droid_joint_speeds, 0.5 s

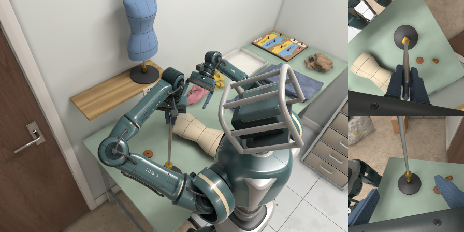R joints 67 41 -38 106 -63 91 -44, 391 -88 408, -20 74 -64, 94 33 8, 100. L joints 118 31 -79 107 -58 106 -148, 343 92 452, 0 0 -100, 78 63 0, 14. Torso joints 462. Base. Camera -131 559 1201, 47 -48 -74, -68 -73 4

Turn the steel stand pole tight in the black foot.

[0.00, 0.00, 0.00, 0.00, 0.00, 0.00, 0.00, 0.09, -0.08, -0.01, 0.10, 0.01, -0.05, 0.06, -0.61, 0.74, -0.001, 0.000, 0.000, 0.000]
